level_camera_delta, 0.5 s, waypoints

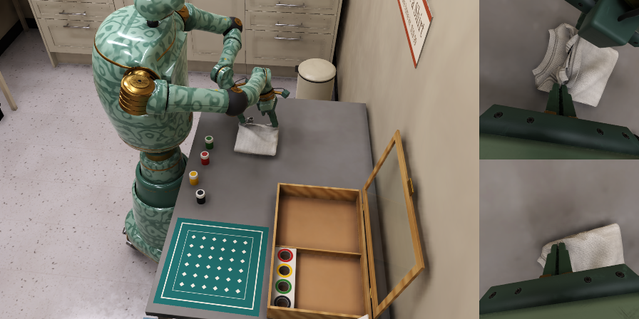R 131 1208 1365, 29 93 -21, -21 -15 -97, 2. L -2 1206 1387, 37 89 -24, 0 -26 -97, 3. Base. Camera 1261, -1 72 69, 100 1 0

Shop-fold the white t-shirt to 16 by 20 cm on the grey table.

R500517511503495494512 L499518511505504495511
